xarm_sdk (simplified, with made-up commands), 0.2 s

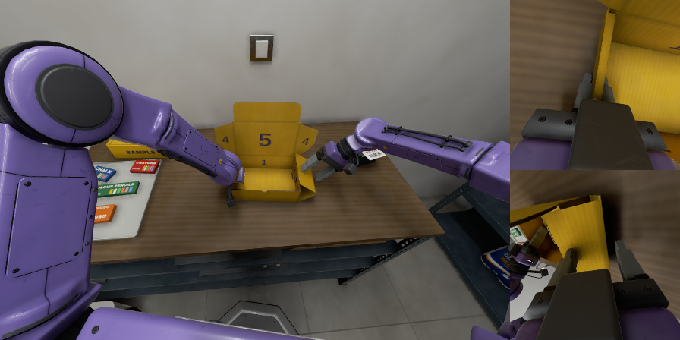R 572 -138 75, -5 59 -81, 7 -80 -59, 67. L 545 142 24, 49 6 -87, 8 -100 -2, 14. Base. Head 7 49. Camera 125 8 579, 65 8 -76, 12 -99 0
right.set_servo_cartesian([571.5, -137.5, 74.6, -143.8, 0.0, 4.9])
right.set_gripper_position(609)
left.set_servo_cartesian([544.8, 141.9, 23.5, -178.5, -29.4, 3.9])
left.set_gripper_position(126)
base.move(0.0, 0.0, 0.0)
head.move(6.9, 49.3)

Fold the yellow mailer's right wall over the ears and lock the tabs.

right.set_servo_cartesian([571.3, -118.9, 72.3, -142.7, 0.0, 4.4])
right.set_gripper_position(565)
left.set_servo_cartesian([546.0, 142.4, 16.8, -177.5, -30.1, 3.4])
left.set_gripper_position(105)
base.move(-0.1, 0.0, 0.0)
